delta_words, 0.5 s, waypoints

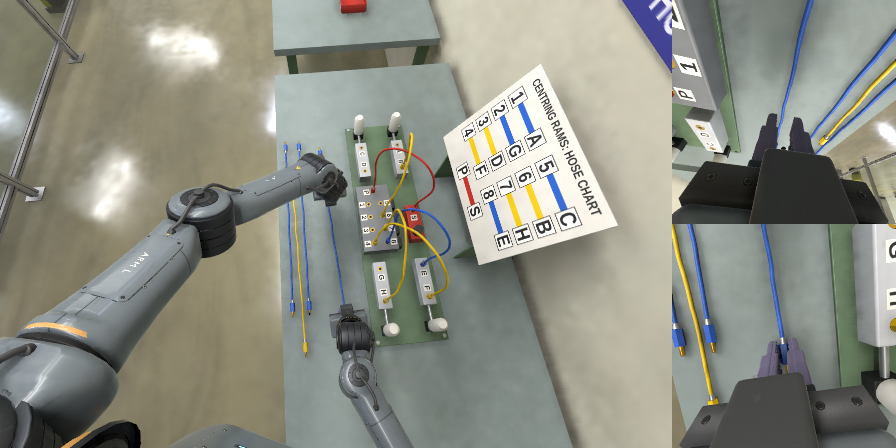R 28 899 70, -5 94 34, 99 0 15, 14. L -26 857 440, -6 92 38, -99 0 -14, 20. Base. Camera 934, 0 93 36, 100 0 0

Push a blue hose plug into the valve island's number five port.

R right 20 down 1 near 144 close 14 L right 2 near 9 tipaway 3 B500500500
